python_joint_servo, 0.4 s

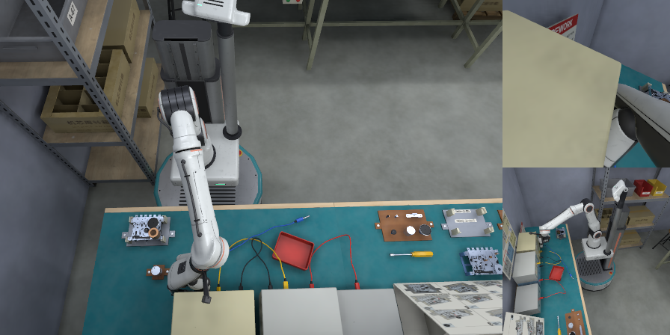R joints -14 14 102 -49 72 103, 638 54 28, 23 24 -94, 2 -97 -24, 0, tips 23 52 154, 30 78 158, 9 64 89, -15 61 79, -32 60 72. Torso joints 304. Base. Camera 731 222 1164, -44 1 -90, 1 100 1
arm.servo_j([-0.242, 0.250, 1.778, -0.862, 1.257, 1.792])
arm.gripper.move(0.000)
arm.move_thumb(0.023, 0.052, 0.154)
arm.move_index(0.030, 0.078, 0.158)
arm.move_middle(0.009, 0.064, 0.089)
arm.move_ring(-0.015, 0.061, 0.079)
arm.move_little(-0.032, 0.060, 0.072)
torso.move(0.304)
base.move(0.000, 0.000, 0.000)

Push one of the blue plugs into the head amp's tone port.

arm.servo_j([-0.238, 0.259, 1.763, -0.862, 1.248, 1.782])
arm.move_thumb(0.026, 0.066, 0.147)
arm.move_index(0.029, 0.064, 0.148)
arm.move_little(-0.031, 0.060, 0.071)
